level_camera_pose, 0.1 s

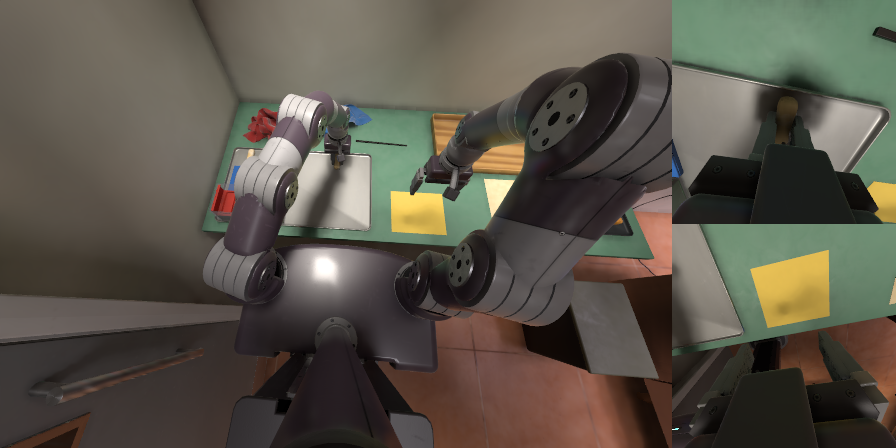R 271 559 318, 0 100 0, 100 0 -8, 94. L 5 754 567, 0 100 1, 100 0 -5, 24. Base. Camera 777, 0 93 36, 100 0 0
R568640329500600500600500492094 L501688392500600501600500495024 B500500500

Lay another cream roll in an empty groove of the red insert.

L501688392500600501600500495021
